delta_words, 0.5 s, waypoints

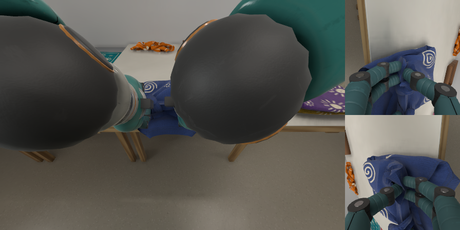R 34 206 237, 0 69 72, 0 72 -69, 0, tips 0 -8 143, 12 8 145, -12 8 145. L -74 205 233, -1 69 72, 2 -72 69, 0, tips 0 8 144, 12 -9 145, -12 -9 145. Base. Head 0 45. Camera 1046, 0 71 71, 100 0 0

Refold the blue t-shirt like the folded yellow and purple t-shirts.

R down 15 tipaway 0 open 1t500511495i500491496m500491496 L left 1 down 15t500488494i500508496m500510496
